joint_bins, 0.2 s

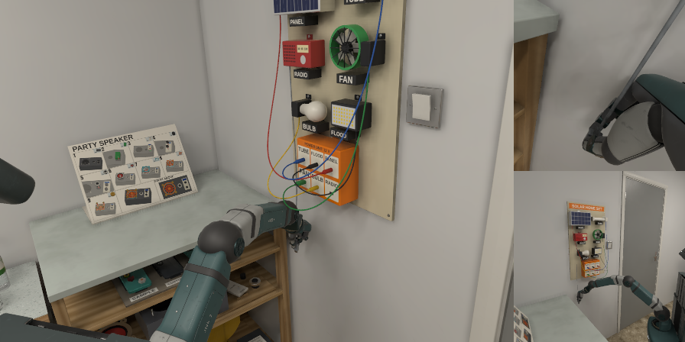R joints 10 46 66 28 29, 802 -97 716, 17 27 -95, 84 -54 0, 0, tips 15 39 124, 16 58 125, 7 44 67. Torso joints 309. Base. Camera -366 -377 1454, 88 30 -36, 30 -95 -7

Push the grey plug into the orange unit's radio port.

128 128 128 128 128 0 128 128 128 128 128 128 128 128 126 128 128 128 128
